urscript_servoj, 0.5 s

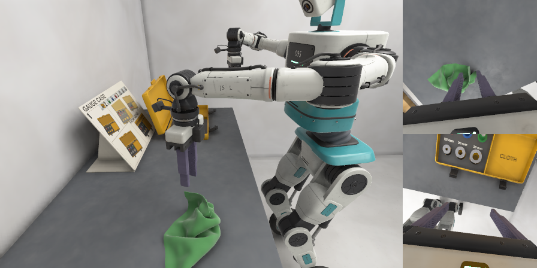R joints 104 74 -89 130 -77 99 -124, 330 -299 199, 0 0 -100, 0 -100 0, 128. L joints 94 44 -98 70 94 -86 1, 566 331 119, 0 0 -100, -42 -91 0, 40. Torso joints 337. Base. Camera 546 845 497, -3 -90 -43, -100 5 -3
servoj([1.8186, 1.2992, -1.5501, 2.2634, -1.3515, 1.7265, -2.1595]) # right
rq_move(0) # right
servoj([1.6410, 0.7704, -1.7043, 1.2248, 1.6438, -1.5045, 0.0190]) # left
rq_move(175) # left
set_torso([0.337])
set_base([0.000, 0.000, 0.0000])

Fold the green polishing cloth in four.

servoj([1.5660, 0.7392, -1.7593, 1.1636, 1.6481, -1.3957, -0.0113]) # left
set_base([0.000, 0.000, 0.0001])
